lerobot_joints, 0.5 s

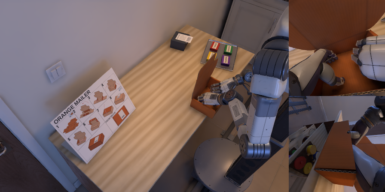R joints -20 34 -45 99 -134 -1 93, 285 -68 19, 69 10 -72, 3 98 17, 0, tips 12 52 121, 21 52 126, 4 55 127, -12 50 121, -27 53 109. L joints -20 18 -51 104 136 55 -92, 270 29 21, 10 -23 -97, -97 -22 -5, 67, tips 15 -6 124, 21 -88 125, 4 -89 125, -12 -89 121, -25 -90 109. Torso joints 938. Base. Camera 54 896 1103, 40 -48 -78, -77 -64 0
{"right_j1.pos": -20.1, "right_j2.pos": 33.7, "right_j3.pos": -45.5, "right_j4.pos": 99.4, "right_j5.pos": -134.3, "right_j6.pos": -0.6, "right_j7.pos": 92.6, "right_grip.pos": 0, "right_thumb_x.pos": 12.0, "right_thumb_y.pos": 52.0, "right_thumb_z.pos": 121.5, "right_index_x.pos": 20.7, "right_index_y.pos": 52.0, "right_index_z.pos": 125.6, "right_middle_x.pos": 3.8, "right_middle_y.pos": 54.7, "right_middle_z.pos": 126.5, "right_ring_x.pos": -12.3, "right_ring_y.pos": 49.6, "right_ring_z.pos": 121.0, "right_little_x.pos": -27.1, "right_little_y.pos": 53.1, "right_little_z.pos": 109.3, "left_j1.pos": -20.4, "left_j2.pos": 17.9, "left_j3.pos": -51.1, "left_j4.pos": 104.4, "left_j5.pos": 135.9, "left_j6.pos": 55.0, "left_j7.pos": -92.1, "left_grip.pos": 70, "left_thumb_x.pos": 15.1, "left_thumb_y.pos": -5.9, "left_thumb_z.pos": 124.3, "left_index_x.pos": 21.3, "left_index_y.pos": -88.0, "left_index_z.pos": 125.0, "left_middle_x.pos": 3.6, "left_middle_y.pos": -88.6, "left_middle_z.pos": 125.0, "left_ring_x.pos": -12.0, "left_ring_y.pos": -88.7, "left_ring_z.pos": 121.3, "left_little_x.pos": -24.7, "left_little_y.pos": -90.4, "left_little_z.pos": 108.6, "t1.pos": 937.9, "forward.pos": 0.0, "left.pos": 0.0, "turn_left.pos": 0.0}

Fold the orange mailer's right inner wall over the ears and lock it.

{"right_j1.pos": -11.1, "right_j2.pos": 39.8, "right_j3.pos": -56.6, "right_j4.pos": 94.3, "right_j5.pos": -131.4, "right_j6.pos": -10.1, "right_j7.pos": 97.3, "right_grip.pos": 0, "right_thumb_x.pos": 16.3, "right_thumb_y.pos": 57.5, "right_thumb_z.pos": 118.6, "right_index_x.pos": 20.2, "right_index_y.pos": 42.4, "right_index_z.pos": 122.4, "right_middle_x.pos": 4.6, "right_middle_y.pos": 47.9, "right_middle_z.pos": 123.3, "right_ring_x.pos": -12.4, "right_ring_y.pos": 49.8, "right_ring_z.pos": 120.5, "right_little_x.pos": -27.1, "right_little_y.pos": 53.2, "right_little_z.pos": 109.3, "left_j1.pos": -20.4, "left_j2.pos": 19.6, "left_j3.pos": -50.1, "left_j4.pos": 105.5, "left_j5.pos": 137.9, "left_j6.pos": 53.8, "left_j7.pos": -91.7, "left_grip.pos": 70, "left_thumb_x.pos": 15.4, "left_thumb_y.pos": -5.8, "left_thumb_z.pos": 124.3, "left_index_x.pos": 21.2, "left_index_y.pos": -88.1, "left_index_z.pos": 125.0, "left_middle_x.pos": 3.4, "left_middle_y.pos": -88.1, "left_middle_z.pos": 125.1, "left_ring_x.pos": -12.6, "left_ring_y.pos": -88.1, "left_ring_z.pos": 121.1, "left_little_x.pos": -32.0, "left_little_y.pos": -95.9, "left_little_z.pos": 106.2, "t1.pos": 936.2, "forward.pos": 0.0, "left.pos": 0.0, "turn_left.pos": 0.0}
